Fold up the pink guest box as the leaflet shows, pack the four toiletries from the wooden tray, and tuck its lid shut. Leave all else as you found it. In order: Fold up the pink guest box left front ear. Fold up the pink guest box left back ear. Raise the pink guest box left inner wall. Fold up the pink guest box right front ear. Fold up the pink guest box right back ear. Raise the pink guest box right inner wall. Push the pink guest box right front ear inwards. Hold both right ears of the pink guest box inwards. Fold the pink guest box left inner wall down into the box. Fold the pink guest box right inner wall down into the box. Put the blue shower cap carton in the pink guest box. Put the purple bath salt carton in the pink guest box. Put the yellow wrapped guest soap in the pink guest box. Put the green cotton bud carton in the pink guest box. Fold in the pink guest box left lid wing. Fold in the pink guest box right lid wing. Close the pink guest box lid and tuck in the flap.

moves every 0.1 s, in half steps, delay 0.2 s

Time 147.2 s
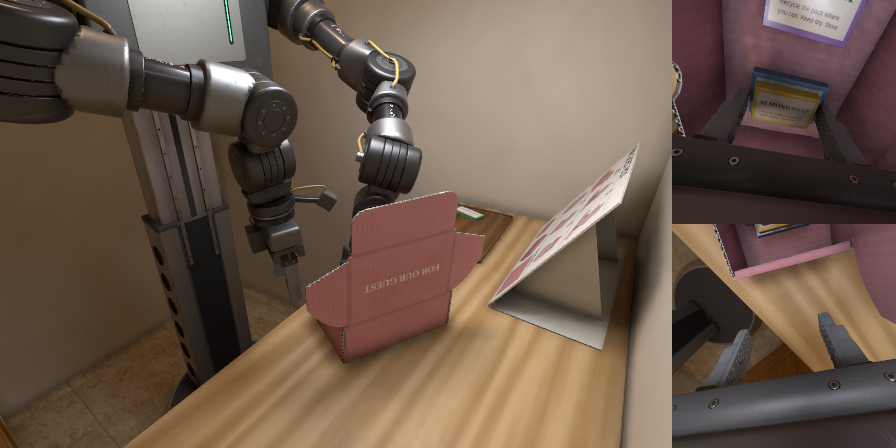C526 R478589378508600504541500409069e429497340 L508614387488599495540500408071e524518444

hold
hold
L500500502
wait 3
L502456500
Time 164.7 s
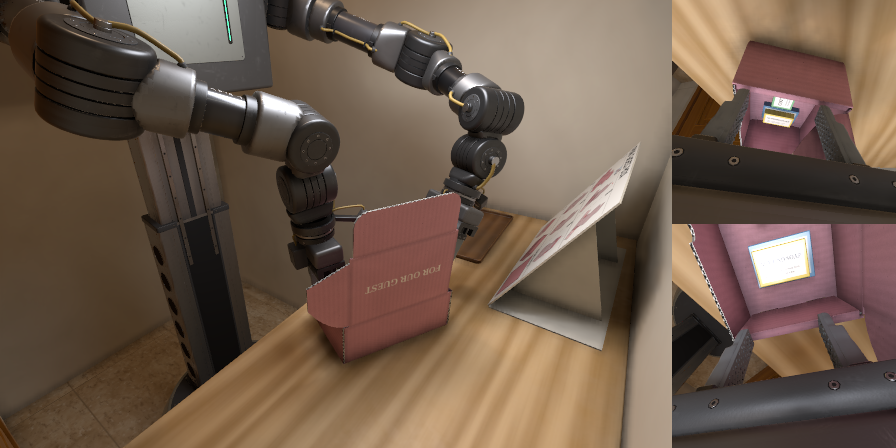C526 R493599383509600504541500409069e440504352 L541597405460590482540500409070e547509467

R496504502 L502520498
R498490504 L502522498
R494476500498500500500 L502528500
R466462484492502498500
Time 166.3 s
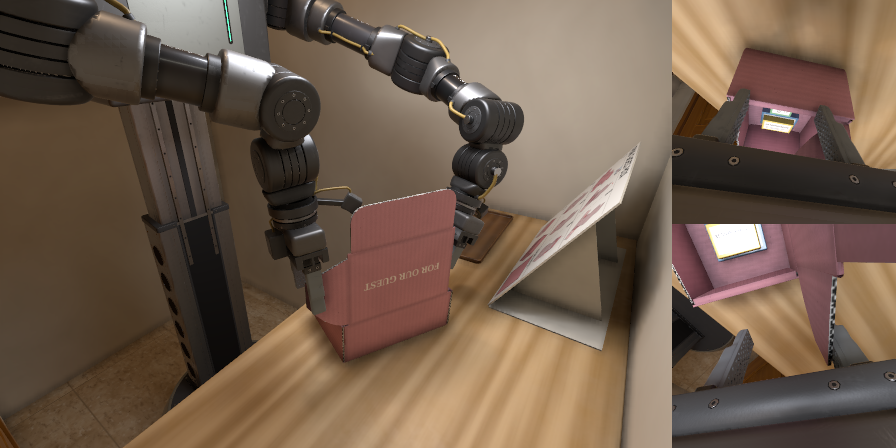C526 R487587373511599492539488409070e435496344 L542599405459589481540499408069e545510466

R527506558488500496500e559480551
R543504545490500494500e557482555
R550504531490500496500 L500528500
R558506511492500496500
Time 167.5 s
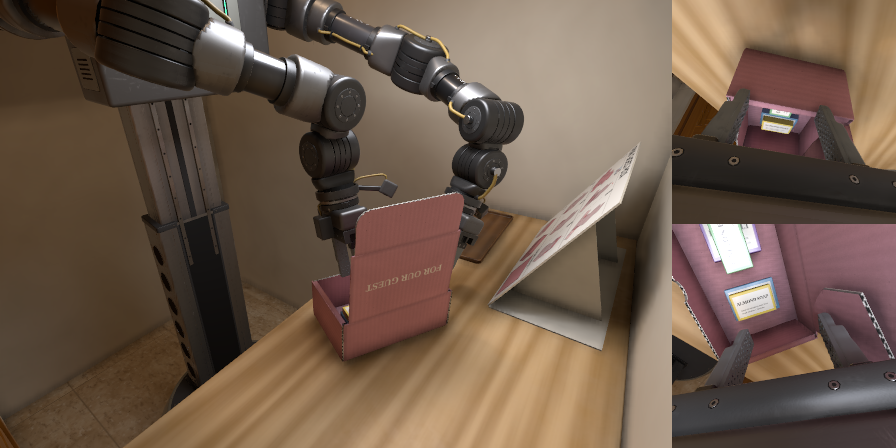C526 R507589379517596477537472411069e452494363 L542599405459589482539499408069e545510465

R502502502
R482502534504500502500
R461500569508500504500e504500506
R455490581508498504500
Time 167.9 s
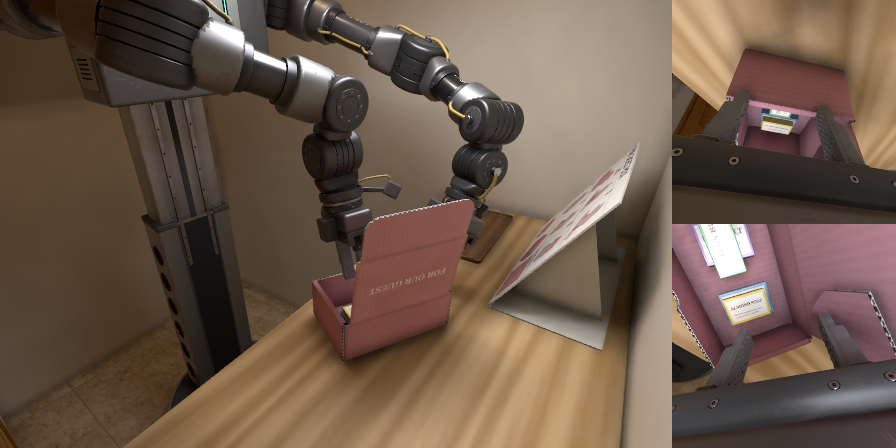C526 R507589380517596477536472411069e452494363 L542599405459589482540499408069e545510465

R461476573506498504500e514478514 L500526502
R477454554e520448516 L502516502
R492434532e524414518 L500504504504500498510
R506414510500500500500e516404510 L492490518
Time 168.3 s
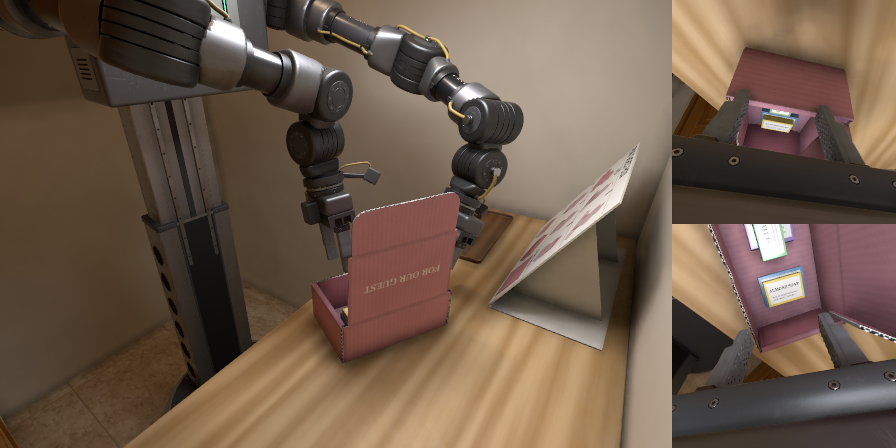C526 R498585395516597482537477410069e455490365 L541599404459589482540499408069e545510466

R514402496500500498492 L484476534502498498528
R520396482e494400492 L477474552502498496500
R524400472504500496483e486408486 L471482562502500494516
R530408462506500496500e474424474 L473494556506500488500e521498564
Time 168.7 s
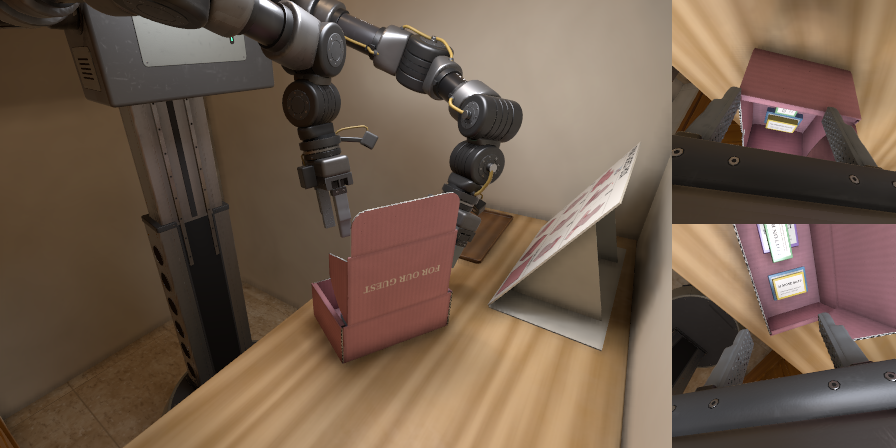C526 R500567396517597482537477410063e456471365 L540597409460590483540500408098e550510476

R533416452510500498492e468442466 L479502546510500480500
R539432437514498500500 L486504526516500468500
R543448429518498504496 L492504512521502458500e495482460
R545468419520498506500 L496502502523502450500e491460420
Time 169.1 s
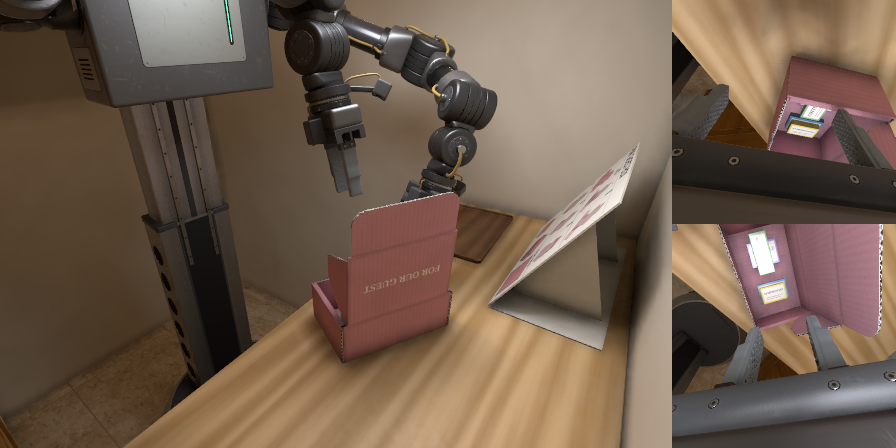C526 R506549389519597487537480409044e450458360 L535595420471595487540500409110e553509485

R545484415520498508500 L500500498523500450500e483450400
R543502409518498508500 L502500500516500466500
R541510413514498506500 L502498500508500484500
R529510446
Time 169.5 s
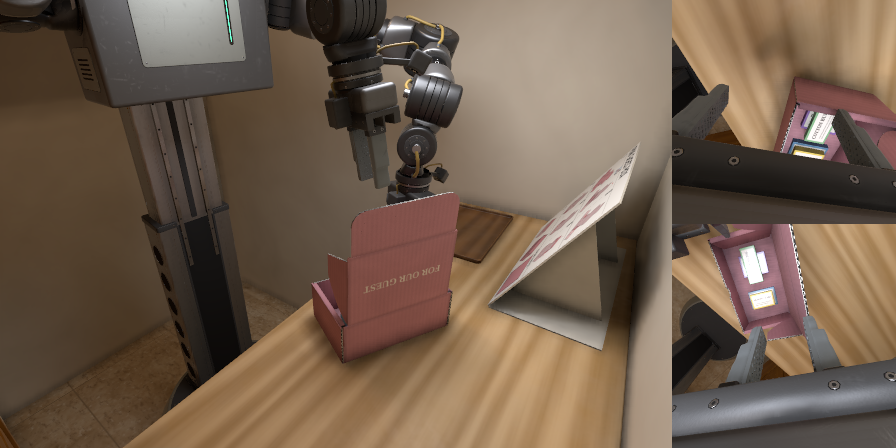C526 R515543372514599501539495408040e448458357 L534596420503600501540500408110e551502470

hold
R502500500
L498500500
R496500498500500498500
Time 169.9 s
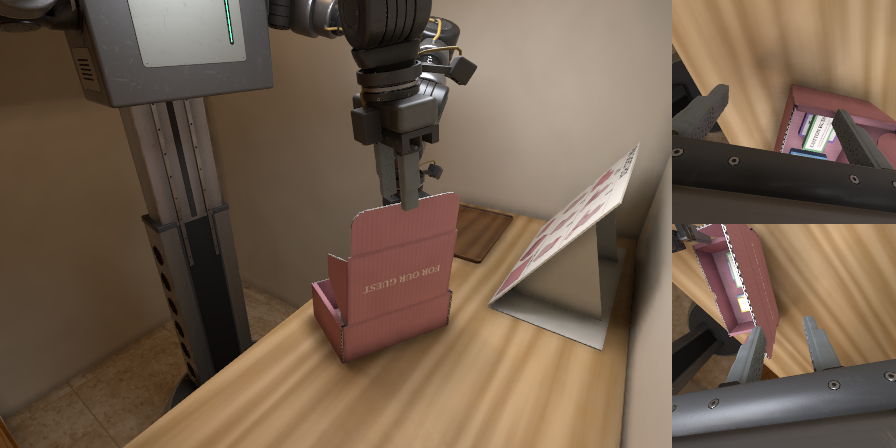C526 R520544363512599505540500408040e450460359 L535596421507600503540500408110e550502469

hold
R502502500
hold
L500500502
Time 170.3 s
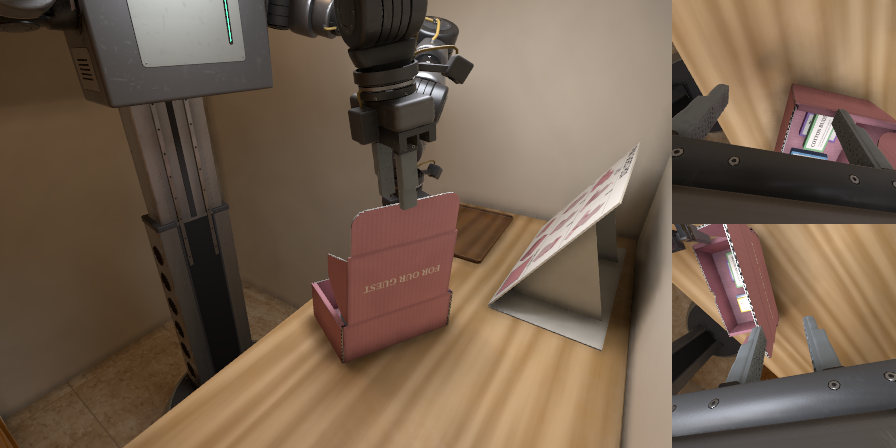C526 R519544362513599505540500408040e450460359 L535596420507600503540500408110e550502469

L498498504
L496498504
hold
L500500500
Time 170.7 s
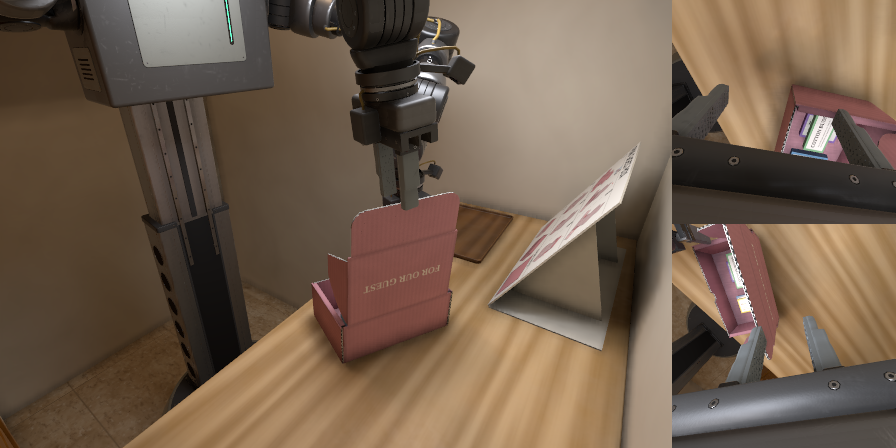C526 R520544362513599505540500408040e450460359 L535595421507600503540500408110e551502470

hold
hold
R504518492500498502500 L498510500e498498494
R508536484 L496520498500498500500e498496494
R506546488 L498524498e496498490
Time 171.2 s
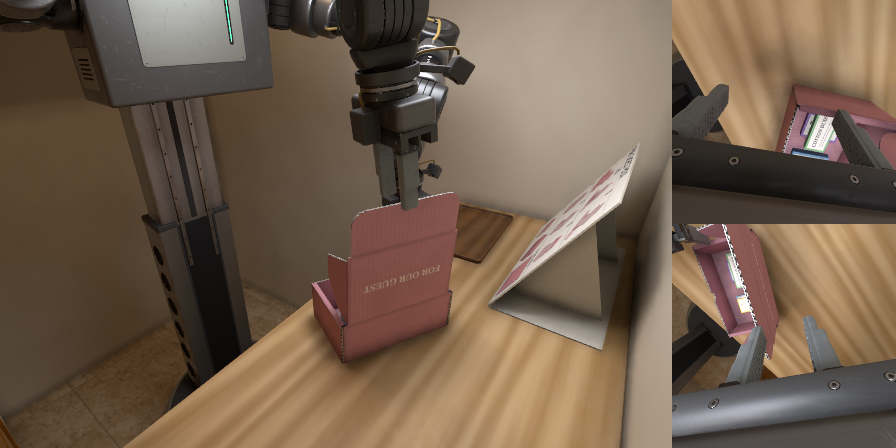C526 R520544362513599505540500408040e451461359 L534595421507600503540500408110e550502469

R500540500500500500505 L500522498e496500492
R482528538 L500520500e496504494
R467512570500500498514 L498524502
R469510570496500498500
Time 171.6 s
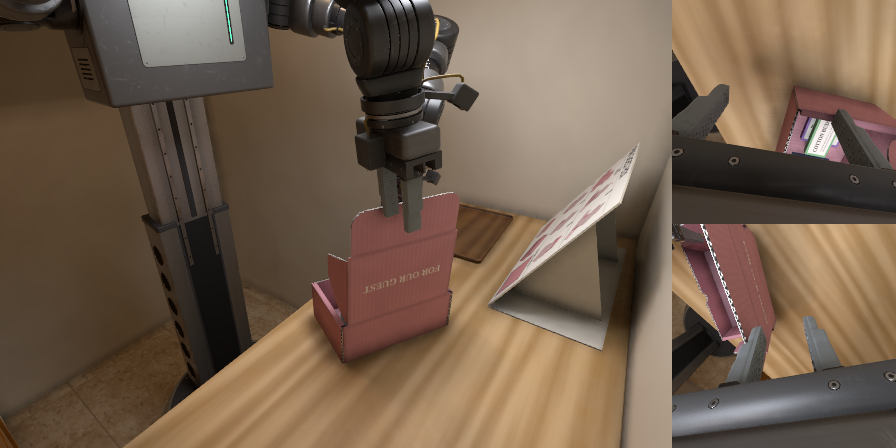C526 R520553361512599506541500409045e452466359 L534599421507600502541499409109e550501468

R479518548494500496506 L500522502
R488528532492500498500
R490538528492502498500
R492546522492502498500e506516506
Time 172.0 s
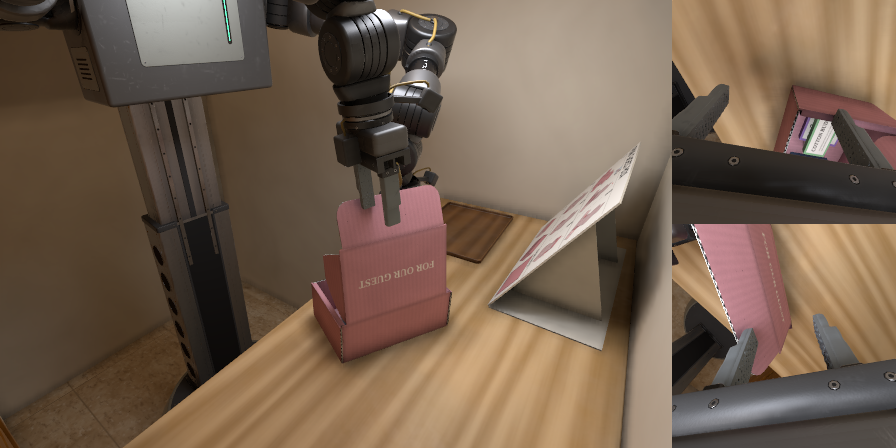C526 R514555374515599502540496409060e449467356 L534600421508600499541496409108e550502469

R494552516492502496500
R498552506492500496500
R502550498490500496500
R506540490490502496500
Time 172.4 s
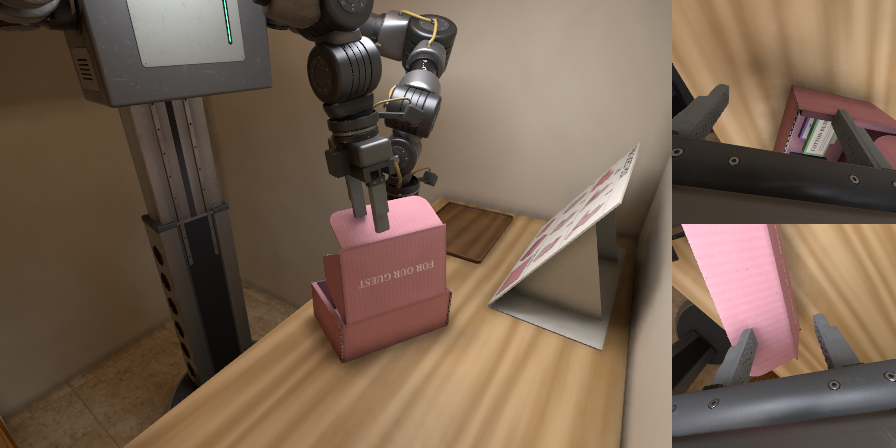C526 R512562379517598496539490408060e450471357 L534600421508600499541496409109e550502469

R506532488490502498500 L500520502506500504500
R506518488492502498500 L500528502494500498500
R506510488492500498500 L500534502480500494500
R506506490494500498500 L498538500470500506500
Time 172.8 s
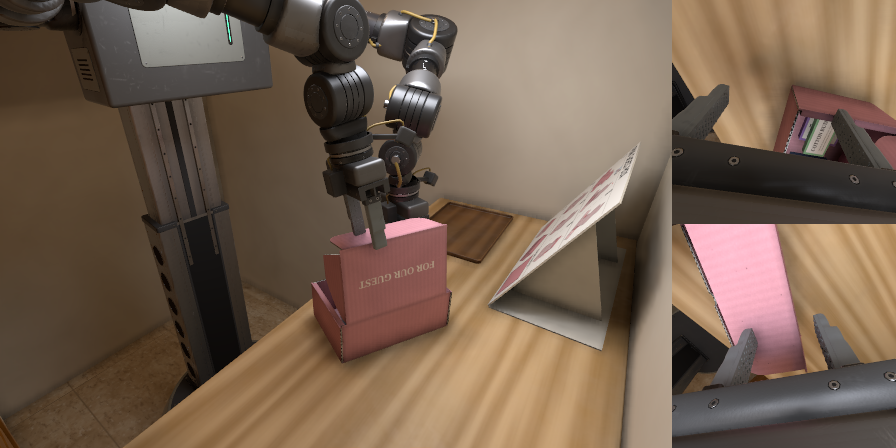C526 R512569379520598490538483409060e451474358 L534600420510599496541492409109e551502471

R504506494494500498500 L496536500468500524500
R502506498494500498500 L494530500471498540500
R500508502494500498500 L494526500477500550500
R496514508494502498500 L494520502485502552500
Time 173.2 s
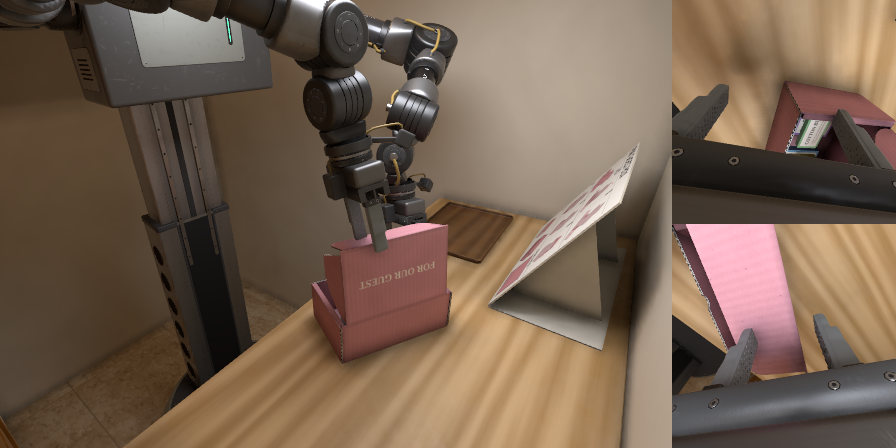C526 R512569378522597487537479409060e451474359 L534603420503596472543474414110e556508491

R494518516492502498497 L496518502491502546500e498510522
R490526522490502498500 L498518504498502532500e498504502
R488530528490500496492 Le496506488
R486536532490500496500
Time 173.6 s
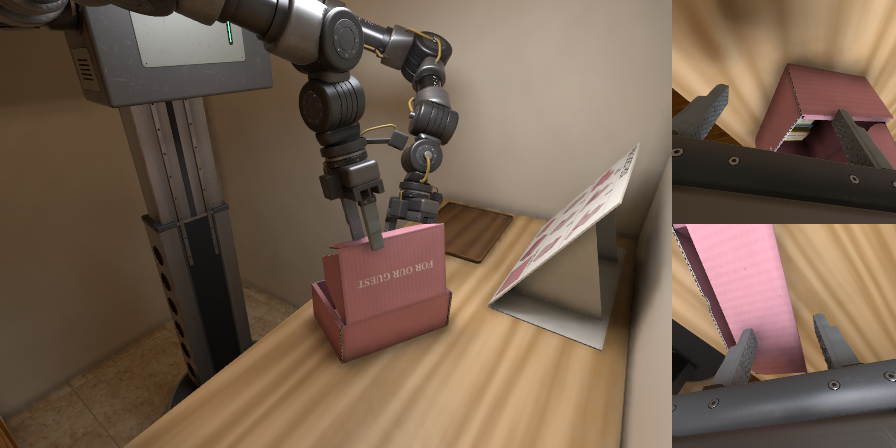C526 R511571382523596482536475410057e453476361 L533603419475587457550474417110e556509501

R486536528492502496500
R492528518494502498500
hold
hold
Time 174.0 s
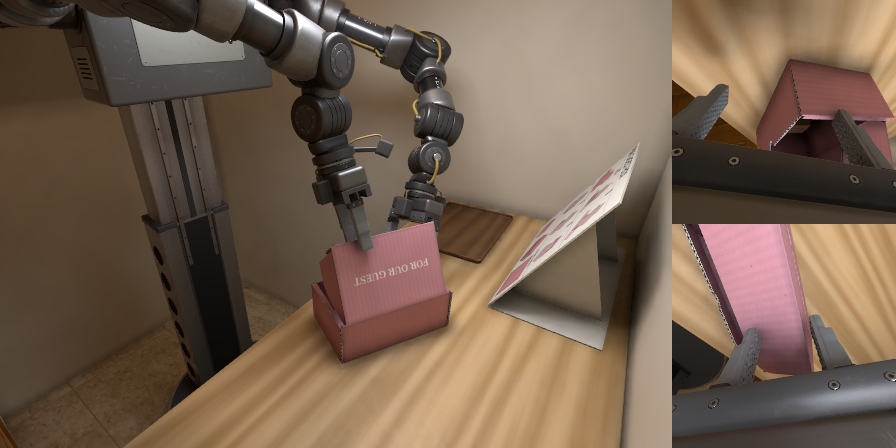C526 R507577388526594477534468412052e456480365 L533603419472586457550474417110e556510501

hold
R502514500498500500490
R500524506496500500500
R498534508494500498500
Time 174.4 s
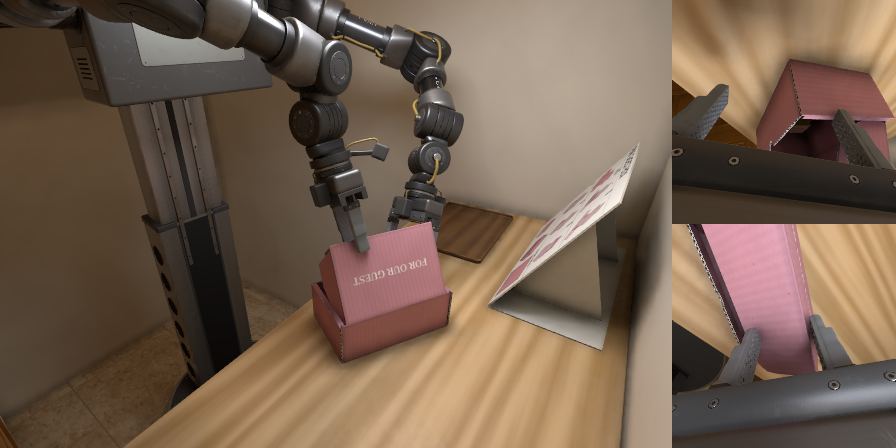C526 R507577389526593475534467412052e456481366 L533603419472586457550475417110e556510501

R498538508492502498500
R500540506490502496500
R500540504492502496500
R500536500494502498500e500540512
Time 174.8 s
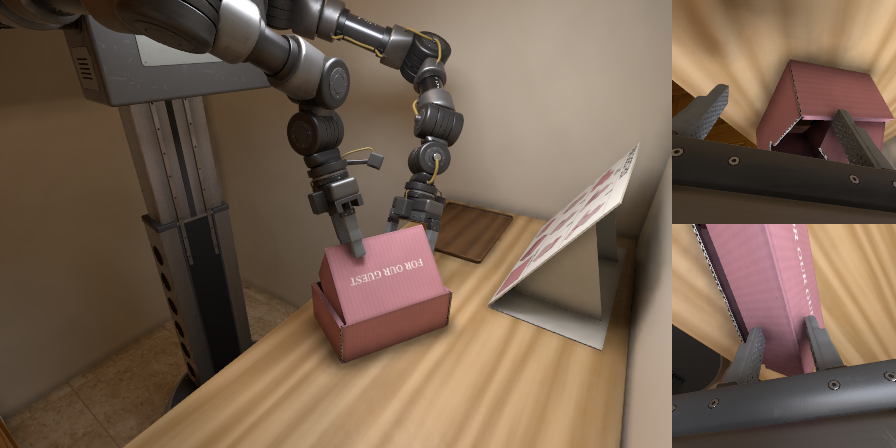C526 R506583392528591470533462414043e458486371 L533603419472586457550475417110e556510501

R500532500e496538504
R500530500500500502500
R500526500502500502500
R502518498504500502500
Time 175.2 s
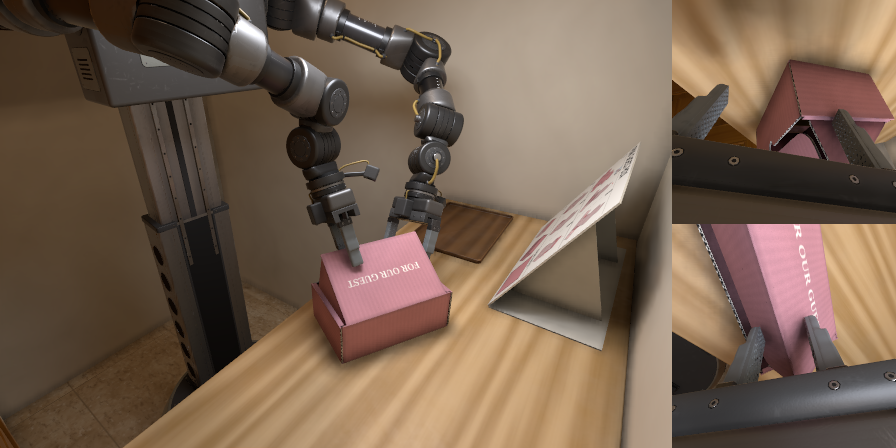C526 R505589394528590468532460414044e458492373 L533603419472586457550475417110e556510501

hold
hold
hold
hold
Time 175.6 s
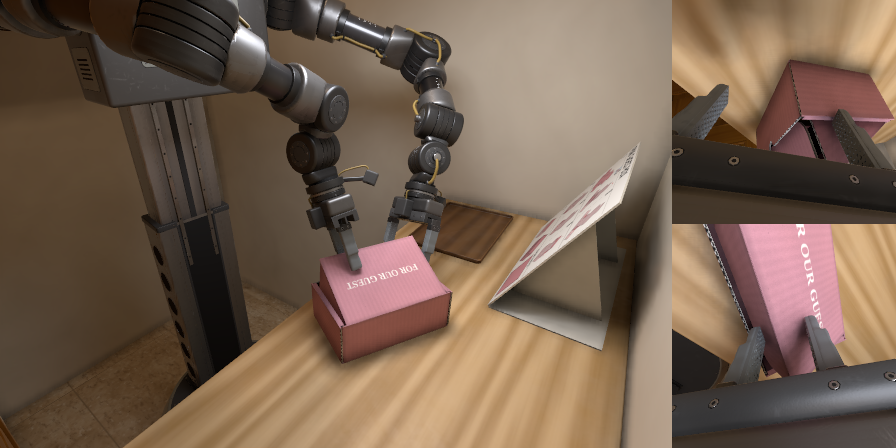C526 R505590395528591470532461414043e458494372 L533603419472586457550475417110e556510501

R502512496502500502504
R500518500504500502518
R498522510506500504500
R496522518506500504521
R494526526506500504500
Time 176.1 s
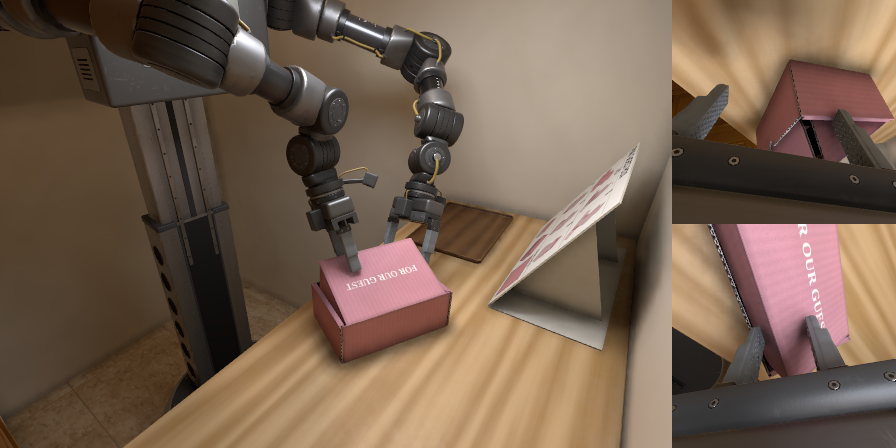C526 R504592396527592472533463413059e458495372 L533603419472586457550475417110e556510502

R494532524
R494534518
R496532512e496530510
R500526506e492530504 L498518504
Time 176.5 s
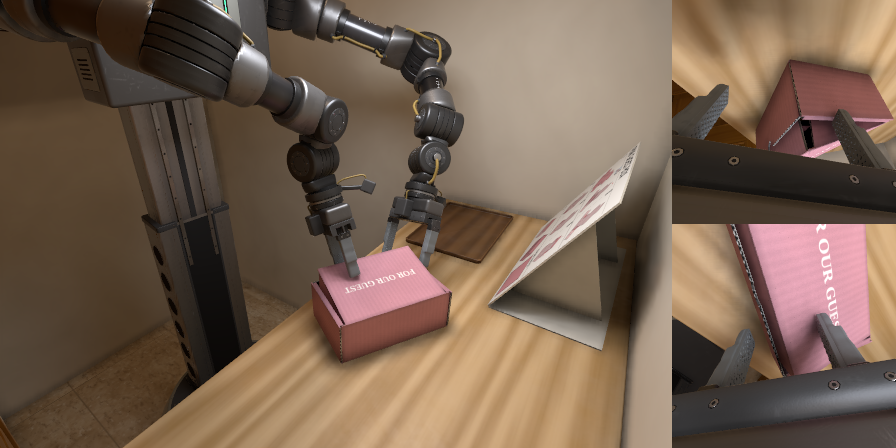C526 R503598400526593474533466412066e458500375 L533603419472586457550475417110e556510502

R502520502e490526498
R502512498e494516500
R502510498
hold
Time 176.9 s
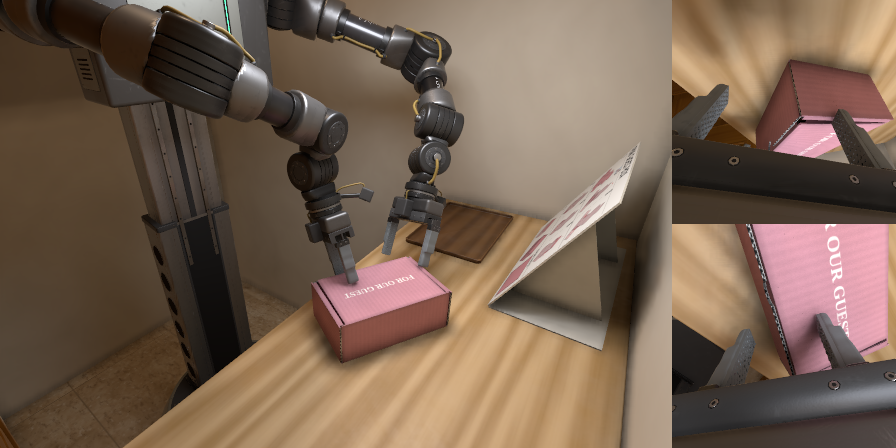C526 R502601402526593474533466412066e456505376 L533603419472586457550475417110e556510501

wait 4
R504504494
hold
hold
hold
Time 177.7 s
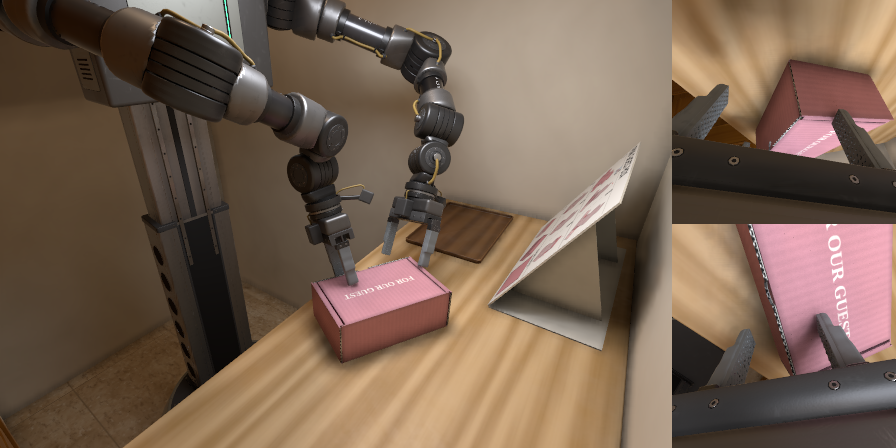C526 R503602401526593474533466412065e456505376 L533603419472586457550475417110e556510501

R492466492502500502500 L498506504
R482426486504500502500 L500488504510500502497
R470404480508498502500e491428446 L504458498514502498500
R460408479510498504500e489410444 L510426488514504492489
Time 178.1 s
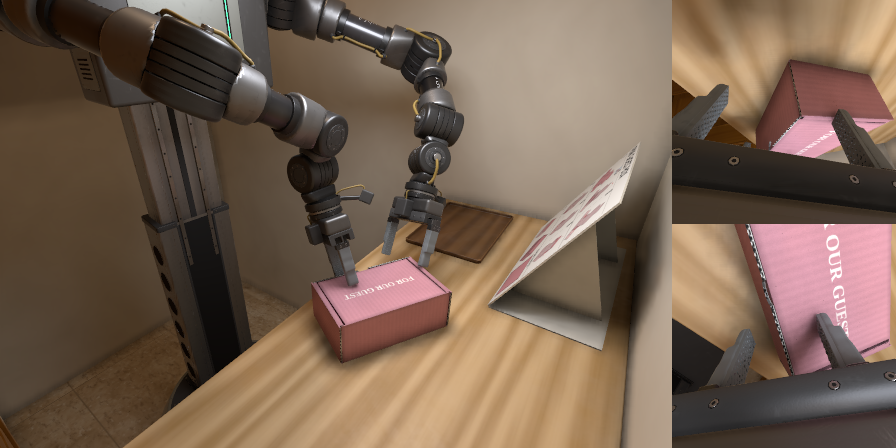C526 R501597400525593474533467412066e456500372 L533603420472586458551476417110e556509501

R450408475510498506500e487392448 L516412484518506488500
R448416475510498506500e479398448 L522412482522506484491
R464448484e484436466 L526414480524508482500
R484480492 L530418478524508482500
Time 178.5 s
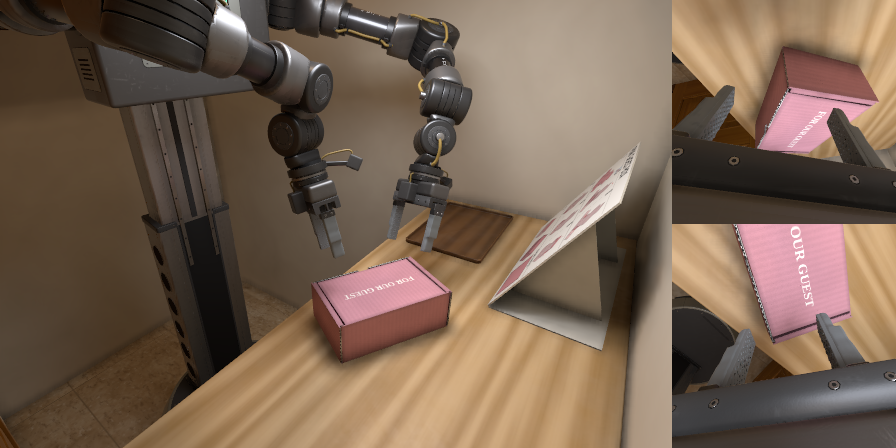C526 R493579396524595481535473410066e453481361 L535589417476592468547483414092e559497493

L520448486518506488500
hold
L502500502
hold
